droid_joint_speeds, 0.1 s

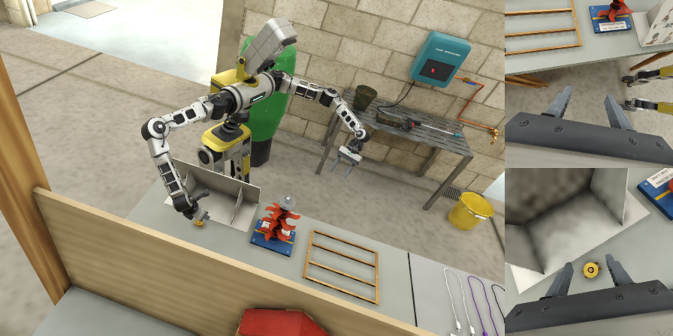R joints 79 97 -121 90 -48 62 -124, 236 -447 83, -2 58 -82, 100 4 0, 60. L joints 87 32 -97 59 -59 70 -70, 576 145 219, -1 -50 -87, -100 1 0, 60. Torso joints 468. Base. Camera 812 -1104 1169, -37 65 -66, 76 62 18

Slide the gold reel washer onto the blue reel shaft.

[-0.10, -0.16, -0.15, -0.15, 0.21, -0.16, -0.22, 0.45, 0.00, 0.00, 0.00, -0.01, 0.00, 0.00, 0.00, 0.45, 0.000, 0.000, 0.000, 0.00]
